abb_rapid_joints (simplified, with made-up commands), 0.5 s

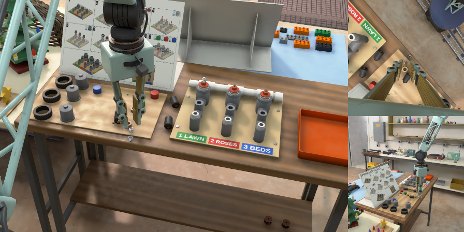R joints 24 47 111 -1 23 142, 692 -290 863, 0 0 -100, -26 97 0, 26. Torso joints 177. Base. Camera -273 -190 1662, 75 -18 -63, -21 -98 3
MoveAbsJ [23.5,46.6,110.9,-0.7,22.7,142.2], v10, fine, tool0;
g_MoveTo 26.3;
Set_torso [177.1];
Set_base [0.0,0.0,0.0];

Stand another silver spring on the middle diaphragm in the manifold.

MoveAbsJ [23.6,48.9,110.9,-0.7,20.4,142.2], v60, fine, tool0;
Set_base [0.1,0.2,0.0];
